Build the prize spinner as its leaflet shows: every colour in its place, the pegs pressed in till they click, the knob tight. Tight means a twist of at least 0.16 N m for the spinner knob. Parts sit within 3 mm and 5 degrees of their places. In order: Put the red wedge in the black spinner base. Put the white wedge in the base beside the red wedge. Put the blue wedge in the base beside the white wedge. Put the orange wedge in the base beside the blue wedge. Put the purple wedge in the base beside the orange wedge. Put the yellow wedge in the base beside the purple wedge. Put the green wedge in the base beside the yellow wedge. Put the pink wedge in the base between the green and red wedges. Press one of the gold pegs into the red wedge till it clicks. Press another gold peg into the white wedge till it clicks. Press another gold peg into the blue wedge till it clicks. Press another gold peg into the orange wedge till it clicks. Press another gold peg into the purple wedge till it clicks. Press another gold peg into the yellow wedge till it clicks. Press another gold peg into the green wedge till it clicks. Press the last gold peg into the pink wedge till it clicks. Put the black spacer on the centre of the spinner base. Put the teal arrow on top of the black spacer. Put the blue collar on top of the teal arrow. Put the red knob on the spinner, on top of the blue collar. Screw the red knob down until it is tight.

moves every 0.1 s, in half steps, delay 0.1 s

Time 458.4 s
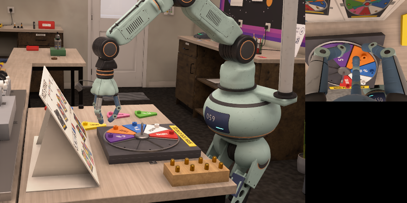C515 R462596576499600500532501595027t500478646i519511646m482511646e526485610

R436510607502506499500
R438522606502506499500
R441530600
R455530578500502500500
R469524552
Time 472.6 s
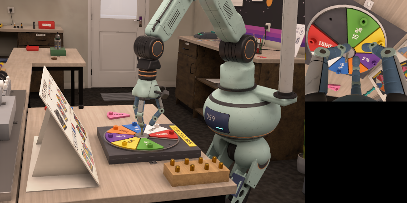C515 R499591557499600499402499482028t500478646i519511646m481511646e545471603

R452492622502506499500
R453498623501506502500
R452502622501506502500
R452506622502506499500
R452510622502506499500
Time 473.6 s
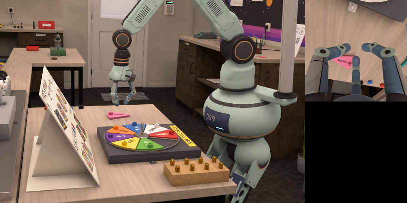C515 R473594623500600499400500493028t500478646i519511646m481511646e532469632

R457540607501504502500
R466536586
R475530562
R488516532503502501500
R496506509
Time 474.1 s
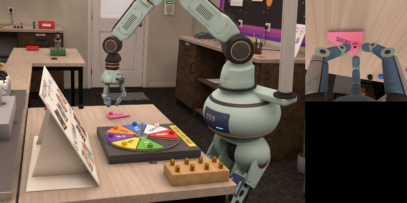C515 R463602648500600499400500496028t500478646i519511646m481511646e522477644

hold
hold
hold
R502514499
R502530499
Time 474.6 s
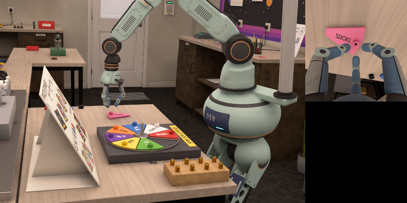C515 R462604651500600500400500497028t500478646i519511646m481511646e521478645

R500538500
R500534500t500504500i496498500m504498500
R500524500t500509500
R502514499t500503500i496497500
R500506500t500504500i496497500m504498500
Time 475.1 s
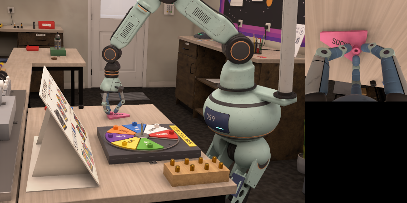C515 R462612650500600500400500497021t500482646i517510646m484509646e517483645

R500502500i496497500m504498500
Rt500503499i497498498m503498498
Rt500505498i493496496m507496496
Rt500508496i490495494m510495494
Ri491495495m509495495
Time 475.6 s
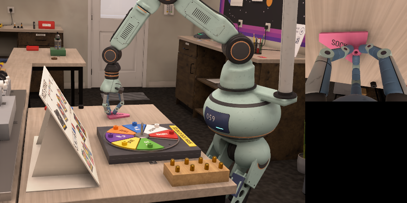C515 R462613650500600500400500497013t500486646i513507646m487507646e517483645

R500494500
R500470500500498500500t500506497
R503442494500492500500
R517418474500472500500i492496496
R532410450500450500500
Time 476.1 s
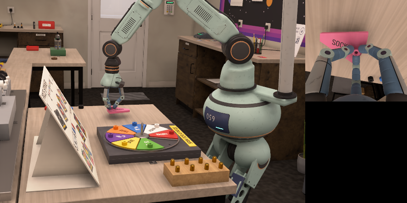C515 R463604649499600500400499491013t500486645i512507645m487507645e520479644

R544426427500436500500
R556450411499428498500
R561468401501428497500
R564478397500430500500
R565484395500432500500
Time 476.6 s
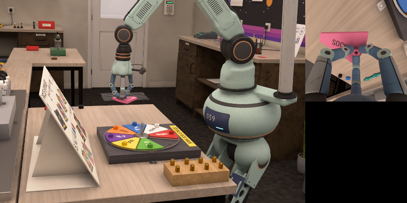C515 R477589627499600500424500435013t500486645i512507645m487507645e536465635

R566488394499432498500
R566494394499434498500
R566496394499434498500
R565496395499434498500
R567498391499434498500
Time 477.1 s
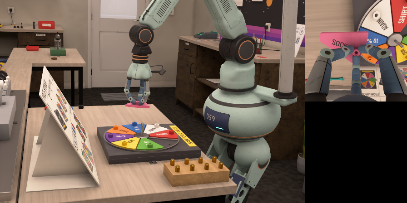C515 R495586598499600500478500403013t500486645i512507645m487507645e547460624

R567502391499432498500
R566506394499432498500
R564510397500430500500
R562514398500426500500
R557528406499426498500
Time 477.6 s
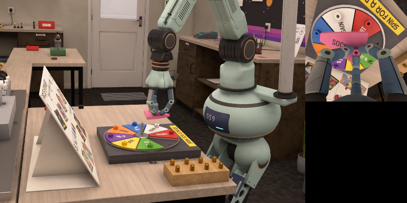C515 R513588569499600501542501409013t500486645i512507645m487507645e553461612

R551546419499430498500
R532556447497450499500i492497496m508494495
R514556476497472499500
R502534495
R500512500
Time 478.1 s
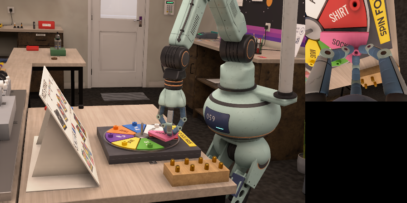C515 R522600554500600500578500438013t500486645i512507645m487507645e553469599

R501500502500500500500
hold
R498500501
hold
hold
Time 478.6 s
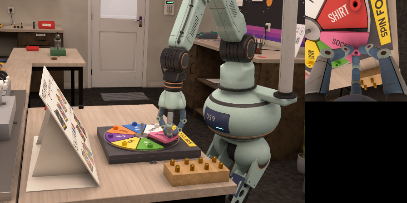C515 R522601554500600500579500438013t500486645i512507645m487507645e552470598

Rt500507497i493497497m509496496
hold
R502506499500496500500
R503514498502492499500
R502520499
R500522500t500505497i494497497m507496496
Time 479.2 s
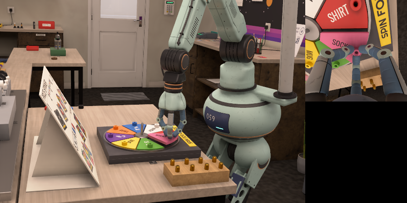C515 R522602554500600500580500440013t500487645i512508646m487508646e552471597

R500514500t500502499i498499499m502498499
R500508500t500499500i501501500m499501500
Rt500497500i503502500m497502500
Rt500496500i504503501m495503501
hold
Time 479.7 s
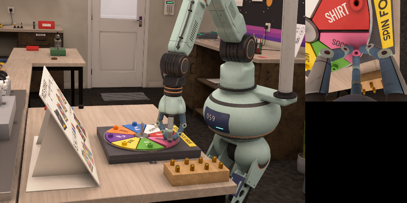C515 R522605554500600501581500441015t500485646i513508645m486508645e551473596

Rt500498500i504503502
Ri504503502m495503502
Ri505503502m495503502
Rt500502501m499501503
R502504499500500500500i504502502
R503502498t500503501m500500502
Rt500503500m501499501
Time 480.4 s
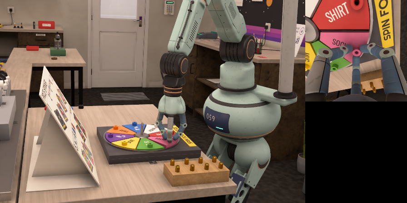C515 R522605554500600500581500441019t500483646i516509645m486508645e551472596

Rt500501500m502499501
Rt500503499i498499500m502500500
Rt500506497i494497498m505498498
Rt500509496i490495496m508496496
Ri493496497
Rt500509496i493496497m508495496
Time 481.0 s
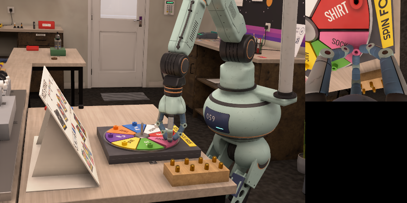C515 R522605554500600500581500441014t500485646i514508645m488507645e551472596

R503502501502502499500
R502500503
R502502503
R503504501
R502506499
R500508500t500506497i495498497m505496497
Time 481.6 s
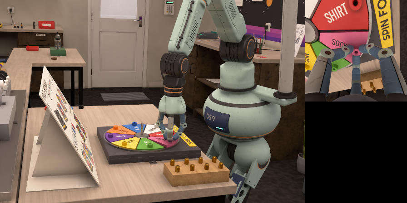C515 R522605554500600501580500440013t500486646i514507645m489507645e551472596

Rt500502499i498499499m502499499
Rt500499500i501501500m499501500
R501508502t500496500i503502500m497502500
Rt500495500i504502500m496502500
Rm496502501
Ri502501501
Rt500497501i500500501
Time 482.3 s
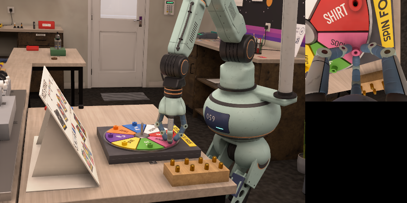C515 R522606554500600501580500440022t500481646i518510645m484509645e551473595

hold
Rt500497501
hold
Rt500497501
R500502500
R499498498t500499501i501501501m497501502
R500476496t500503499i497499499m502499500
R499452487t500507497i493496497m506496497
R500444452t500509496i490494495m510494495
R500450415t500497501i503502501m497502501
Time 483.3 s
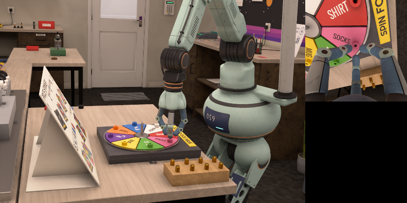C515 R522599552500600501580500440015t500483645i513507644m487507644e552470597

R499470388500500500500t500498502i502501502m499501502
R497488377498500501500t500495503i506504504m494504504
R498504375t500501500i499500500m501500500
R498510382t500499501i502501501m498501501
R498514407
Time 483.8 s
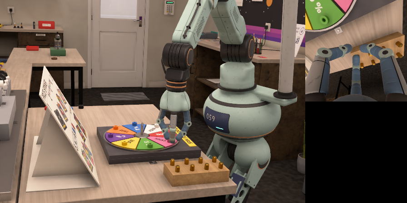C515 R522594521500600501580501440019t500482646i515509646m486508646e554480586

R500514436m498501501
R500510468
R499504489
hold
R498500501498500501500
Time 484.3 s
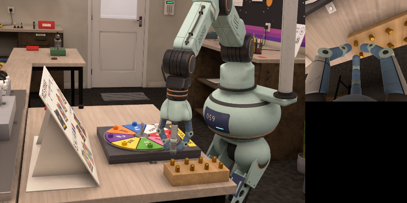C515 R522596509500600501580500440022t500480647i517509646m484509647e554491577

hold
hold
R500516500
R500532500
R500538500
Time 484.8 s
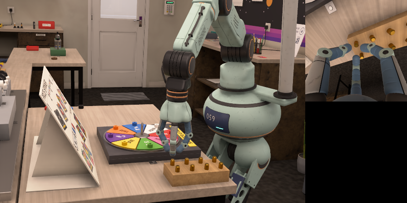C515 R522598509500600500580500440022t500480647i517509646m484509647e554491577

R500534500t500506499i496498500m504498500
R500524500
R500514500t500506500i496498500m504497500
Rt500504500i496498500m505497500
R500504500t500504500i496498500
